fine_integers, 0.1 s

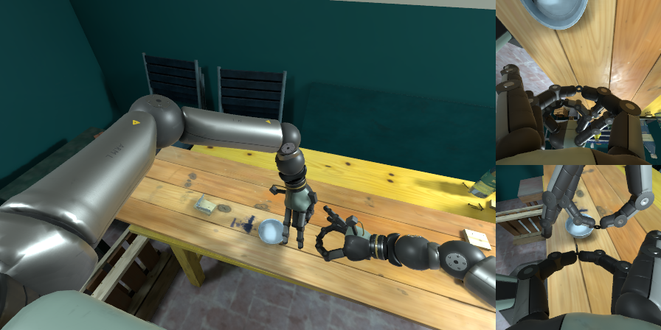R 498 -67 112, 14 84 -52, 99 -17 0, 1, tips 0 -11 129, 23 99 133, 0 7 130, -23 95 135. L 540 -27 114, -13 -37 -92, 95 -31 0, 6, tips 0 14 129, 23 -91 139, 0 -10 131, -23 -82 143. Camera 133 25 737, 67 23 -71, 32 -95 0
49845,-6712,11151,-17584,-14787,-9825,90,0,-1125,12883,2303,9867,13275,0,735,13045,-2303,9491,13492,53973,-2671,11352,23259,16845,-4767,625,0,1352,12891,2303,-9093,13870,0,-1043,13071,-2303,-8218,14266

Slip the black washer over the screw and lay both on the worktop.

50066,-5084,11154,-17606,-14787,-9837,0,0,-1101,12786,2303,9852,13302,0,618,12946,-2303,9524,13458,52089,-1406,13782,21715,16925,-6084,0,0,1099,12722,2303,-9121,13888,0,-605,12818,-2303,-8227,14258
